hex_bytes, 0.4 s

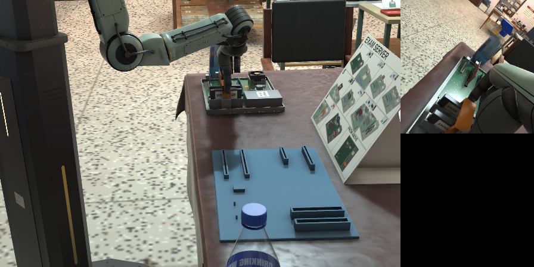R 71 540 1636, -1 100 3, -6 -3 100, 34, tips 19 19 149, 19 91 150, 8 55 76, -13 52 67. Base. Camera 1398, -1 40 92, 100 2 0

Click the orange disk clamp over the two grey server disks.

7FB7F4864800800800D5B800800800800800800800800800800800800800800800
